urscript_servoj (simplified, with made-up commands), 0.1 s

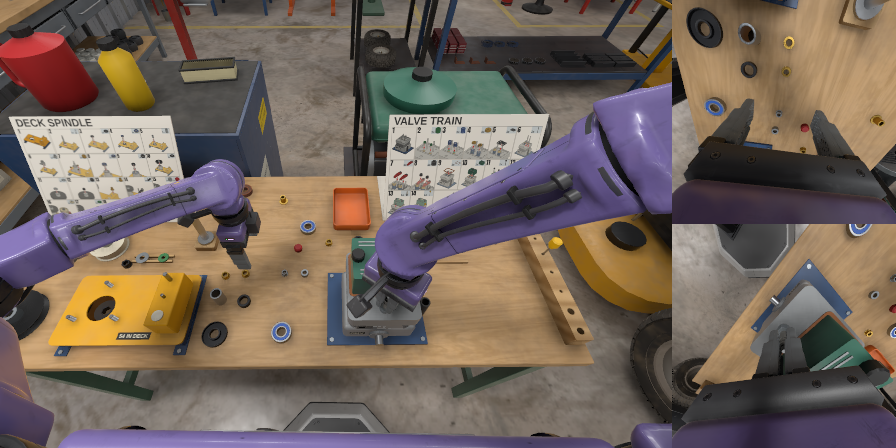R joints 155 1 32 132 -19 -34 98, 336 -91 190, 0 0 -100, 58 81 0, 10. L joints 79 53 90 105 -68 -100 -5, 486 212 132, 0 0 -100, 100 2 0, 80. Torso joints 808. Base. Camera 123 1 716, 60 1 -80, 1 -100 0
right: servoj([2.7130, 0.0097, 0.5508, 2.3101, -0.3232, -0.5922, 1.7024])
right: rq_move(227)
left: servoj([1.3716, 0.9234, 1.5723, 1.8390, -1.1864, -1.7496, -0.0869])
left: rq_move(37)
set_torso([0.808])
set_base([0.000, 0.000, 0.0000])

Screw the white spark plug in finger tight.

right: servoj([2.7104, 0.0106, 0.5497, 2.3069, -0.3258, -0.5935, 1.6981])
right: rq_move(254)
left: servoj([1.3711, 0.9225, 1.5724, 1.8369, -1.1866, -1.7492, -0.0882])
